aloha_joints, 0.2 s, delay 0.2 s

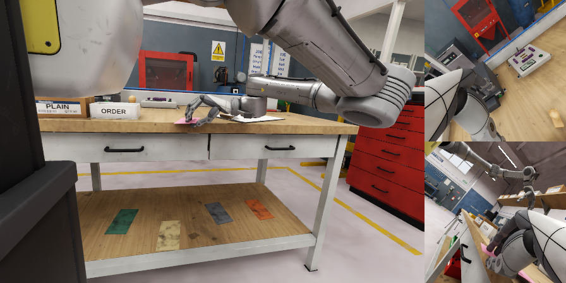R joints -2 64 -4 115 141 -53 -78, 462 -273 861, 19 69 -70, 18 67 72, 8, tips 16 35 134, 25 59 135, 6 61 136, -11 57 132. L joints 106 48 -77 80 -100 77 -123, 695 57 1134, 0 0 -100, -100 0 0, 104, tips 9 10 133, 25 -112 135, 6 -113 135, -11 -113 131. Torso joints 655. Camera -224 -185 967, 94 -23 -25, -22 -97 6
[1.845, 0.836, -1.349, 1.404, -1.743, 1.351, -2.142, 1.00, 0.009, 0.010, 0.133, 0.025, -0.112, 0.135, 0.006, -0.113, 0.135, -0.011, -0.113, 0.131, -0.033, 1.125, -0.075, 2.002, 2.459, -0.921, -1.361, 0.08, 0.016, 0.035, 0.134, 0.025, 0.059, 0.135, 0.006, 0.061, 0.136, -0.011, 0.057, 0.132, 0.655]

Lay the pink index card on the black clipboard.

[1.845, 0.836, -1.349, 1.405, -1.743, 1.352, -2.142, 1.00, 0.009, 0.010, 0.133, 0.025, -0.112, 0.135, 0.006, -0.113, 0.135, -0.011, -0.113, 0.131, -0.064, 1.201, 0.043, 2.094, 2.472, -0.848, -1.226, 0.00, 0.015, 0.043, 0.133, 0.024, 0.054, 0.134, 0.006, 0.056, 0.134, -0.011, 0.056, 0.131, 0.655]
